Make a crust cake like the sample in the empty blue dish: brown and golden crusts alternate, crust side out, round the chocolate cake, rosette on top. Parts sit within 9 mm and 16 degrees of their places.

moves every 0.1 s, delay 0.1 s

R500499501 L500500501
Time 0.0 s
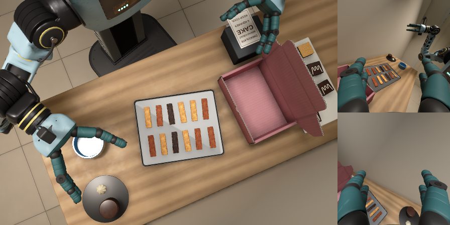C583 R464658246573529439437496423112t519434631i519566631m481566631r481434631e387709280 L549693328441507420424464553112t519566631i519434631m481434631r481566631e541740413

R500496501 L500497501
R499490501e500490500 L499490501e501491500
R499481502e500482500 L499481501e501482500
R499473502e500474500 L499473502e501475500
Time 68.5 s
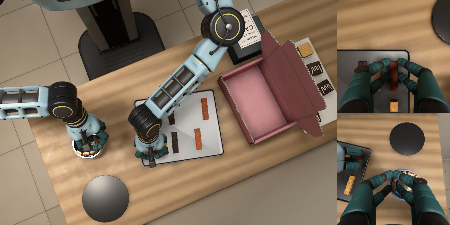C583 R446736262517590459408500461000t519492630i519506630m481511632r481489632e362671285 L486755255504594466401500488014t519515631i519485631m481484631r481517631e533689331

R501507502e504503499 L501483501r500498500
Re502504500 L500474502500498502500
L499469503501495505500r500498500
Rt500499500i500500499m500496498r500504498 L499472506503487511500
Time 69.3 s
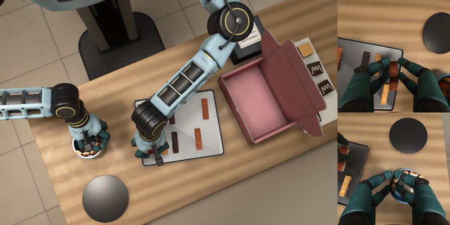C583 R446740262517590459408500461005t519488631i519510631m481513631r481487631e362672285 L484742257493595471407484467015t519516631i519484631m481483632r481516632e537686332

R500487501m500503500r500498500 L496485511513472524500m500502499r500497499
R500476501m500501500 L496484511514472523500
R501467501 L496484511516472523500m500503499
R505468502501503497500 L496485511517472522500
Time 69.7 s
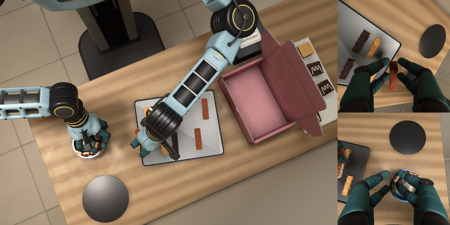C583 R446736262517590459408500461017t519483631i519516631m481517631r481483631e362671285 L483736261474594480431467435015t519516631i519484631m481483631r481516631e540689335

R510471503501506492500 L496485510519473521500
R521470505503512483500 L496485510520474520500
R530465506504518475500t500499500i500501500m500501500r500499500 L496484510521474519500m500503499
R537461507506522469500e503498498 L496485511523475519500
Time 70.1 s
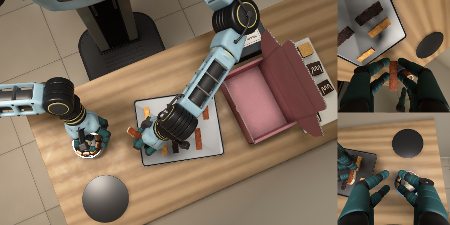C583 R449725262522588459406509467017t519483631i519517631m481517631r481483631e361668286 L481731264456589489466472410015t519516631i519484631m481484631r481516631e542691337

R538461508507521468500e505498497 L496486510523477517500r500497499e497509503
R531468507507517474500i500501500r500499500 L497489508518483514500e497508502
R521479505505511482500 L497493506512489509500
R511488503503506490500 L499495504507494505500m500504499
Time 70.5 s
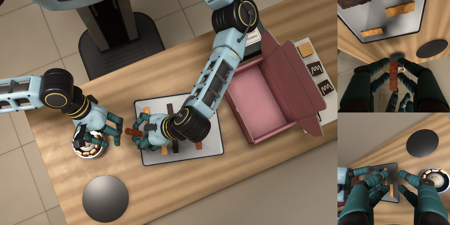C583 R462712264542580457410544493019t519482631i519517631m481518631r481483631e363667285 L479726267440580497497494400015t519516631i519484631m481484631r481516631e542694339

hold
hold
L500500501
hold
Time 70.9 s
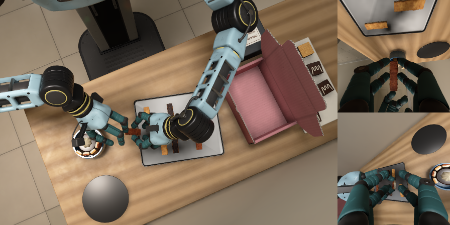C583 R465709264547577457414551499019t519482631i519518631m481518631r481482631e363668284 L479725268437578499502500400015t519516631i519484631m481484631r481516631e542694339

R500500501
R502503501 Lr500497498
R504506501
R507511502
R509514502t500505500i500494500m500494500r500505500
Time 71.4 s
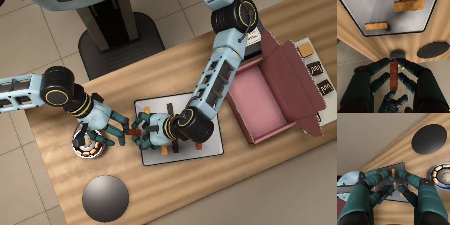C583 R466710264547577457414551499019t519482631i519518631m481518631r481482631e364668284 L479725268437578499502500400015t519516631i519484631m481484631r481516631e542694339

R508512502 Lr500496499
R505508502t500505500r500505500
Rt500505500i500494500m500494500r500505500
Rt500505500i500494500m500494500r500505500
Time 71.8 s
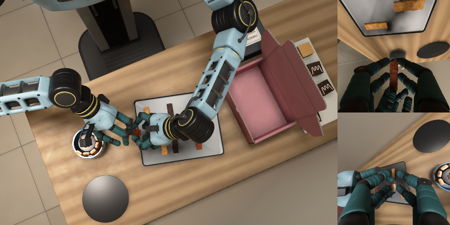C583 R468714264547577457414551499010t519487631i519513631m481513631r481486631e366670283 L479725268437578499502500400015t519516631i519484631m481484631r481516631e542694339

R500499501t500505500i500494500m500499500r500505500
Rt500505500i500494500r500500499 Lr500496500
Rt500501500i500498500m500496499r500503499
Rt500503498i500495497m500490496r500507497
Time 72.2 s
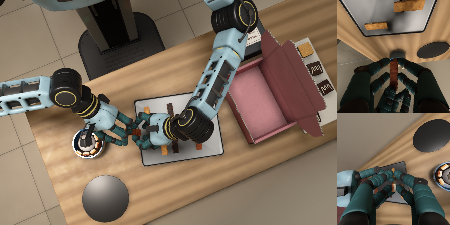C583 R468715265547577457414551499000t519492631i519507632m481512632r481488632e366670283 L479725268437578499502500400015t519516631i519484631m481484631r481516631e542694339

Rt500505497i500491495m500486495r500512496
Ri500491495r500512495
Rt500501499i500497498m500493497r500507497
Lt500505500i500494500m500498499r500502499
R500499501 L500498501t500507500i500493500m500495499r500505499
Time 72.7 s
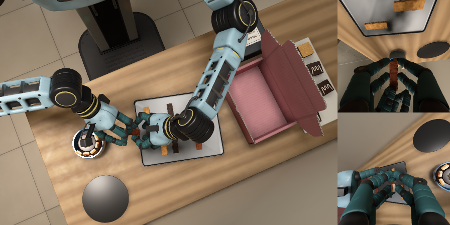C583 R468715264547577457414551499000t519493630i519506630m481510632r481488631e366670283 L479725268437578499502500400015t519516631i519484631m481484631r481516632e542694339

R500497501r500507498 Lm500494499r500506499
R497492501 L504497502m500494500
R495488501 L509498502r500504500
R491485502500499501500 L515499503498502499500m500498501
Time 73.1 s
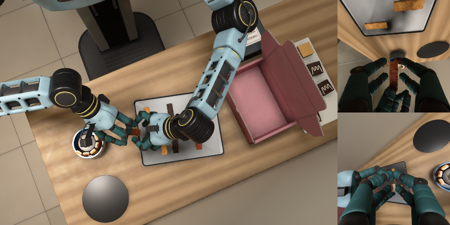C583 R468714264547577457414551498000t519493630i519506630m481510632r481488632e366670283 L479725268437578499502500400028t519522631i519478631m481479630r481521631e542694339

R489485502499497502500 L517502503495504497500
R487491502497491506500 L512505505489510492500
R485498502495485510500 L505508507482517486500t500499500i500502500m500501500r500499500
R483504503493479513500 L499510509477524481500i500501500
